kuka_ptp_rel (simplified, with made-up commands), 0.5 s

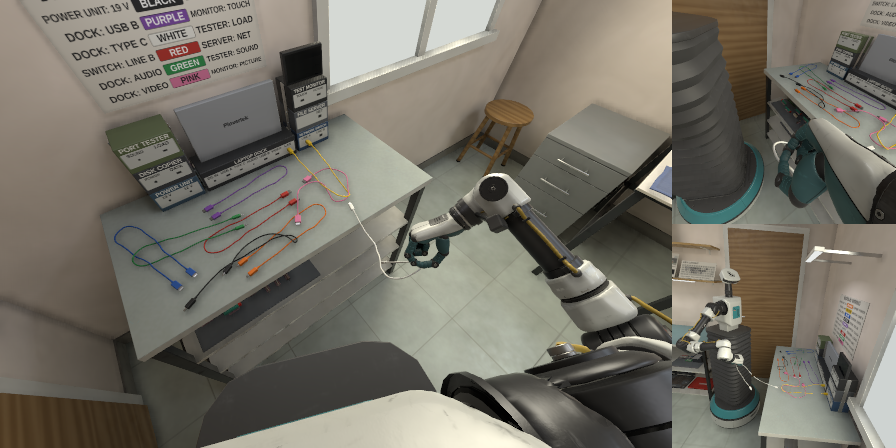R joints 1 53 113 99 -92 -30, 307 -276 935, -43 21 -88, 43 90 0, 0, tips 17 39 107, 20 48 107, 7 44 63, -10 43 56, -22 42 51. Torso joints 396. Base. Head -13 52. Camera 69 -22 1490, 58 -13 -80, -22 -98 0

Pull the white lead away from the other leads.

PTP_REL {A1 -2.94, A2 4.88, A3 2.26, A4 3.47, A5 4.24, A6 -0.23}
GRIP(0.5)
